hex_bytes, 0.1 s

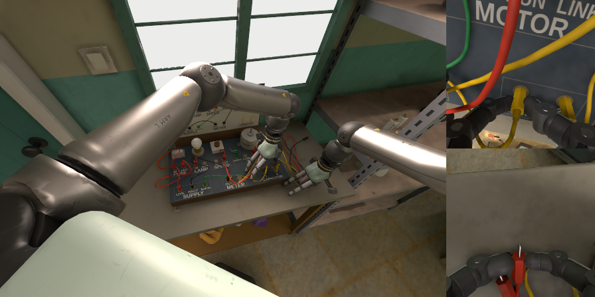R 357 679 360, -10 100 -2, -97 -10 -22, 8, tips 0 -15 129, 23 93 138, 0 11 130, -23 91 138. L 179 619 405, -3 97 -24, 94 10 32, 5, tips 0 10 143, 23 -78 145, 0 -13 145, -23 -78 145. Base. Head 22 50. Camera 684, 0 77 64, 100 0 0

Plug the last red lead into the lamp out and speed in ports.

7FD7CF7ED800800800FFF8008008008008008008008008008007D581F800800800800800800FFF800800800800800800800800800800800800800800800800800
